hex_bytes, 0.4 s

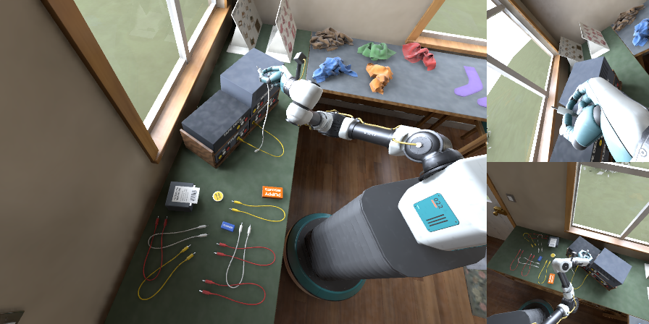R 79 561 673, -89 31 34, 41 20 89, 1, tips 17 35 106, 18 57 108, 7 45 64, -10 43 56, -22 42 51. Base. Camera 1054, 3 88 48, 100 -3 0

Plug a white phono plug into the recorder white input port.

B747126F79278CD7EBFFF800800800800800800800800800800800800800800800800800800
